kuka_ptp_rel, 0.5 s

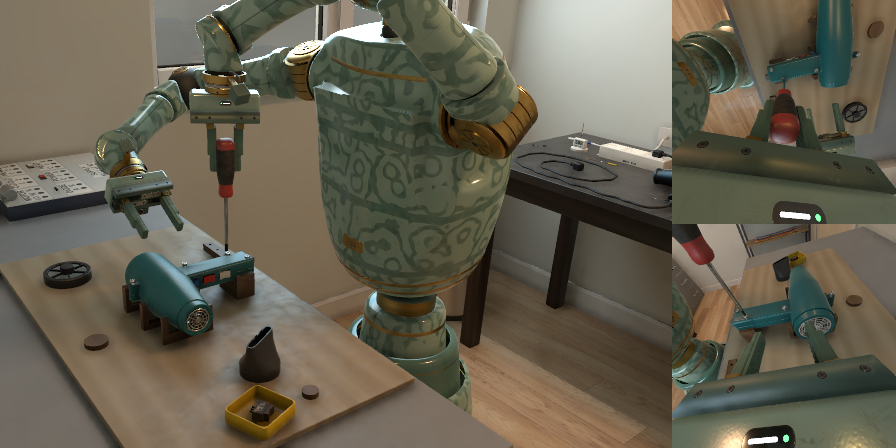R joints 77 61 -86 100 -50 57 -103, 473 -155 119, -2 91 -42, 100 2 1, 56. L joints 148 -6 -120 97 161 -72 159, 389 -65 248, 1 0 -100, 90 -44 1, 29. Torso joints 276. Base. Camera 913 911 586, -57 -73 -37, -80 60 4

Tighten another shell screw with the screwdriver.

R: PTP_REL {A1 -0.03, A2 0.02, A3 0.02, A4 -0.03, A5 0.03, A6 0.05, A7 -0.08}
L: PTP_REL {A1 -0.16, A2 -0.36, A3 -0.88, A4 0.47, A5 -0.46, A6 1.67, A7 5.93}
L: GRIP(1.2)
